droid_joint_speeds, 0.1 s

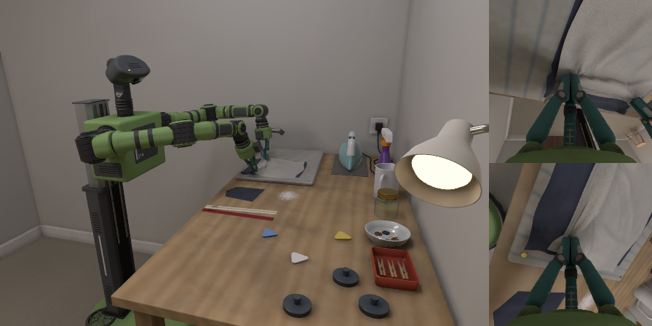R joints 98 -18 -101 58 -82 55 -78, 495 264 40, 20 43 -88, 39 79 47, 4. L joints 96 73 -92 81 97 -84 -119, 499 456 42, 15 -13 -98, 79 -58 20, 4. Torso joints 640. Camera 893 -1067 495, -30 91 -29, 95 31 -3

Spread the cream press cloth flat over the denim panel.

[-0.02, -0.03, 0.01, -0.06, 0.01, 0.02, -0.04, 1.00, -0.02, -0.01, 0.00, -0.04, 0.01, 0.01, -0.03, 1.00, 0.000]
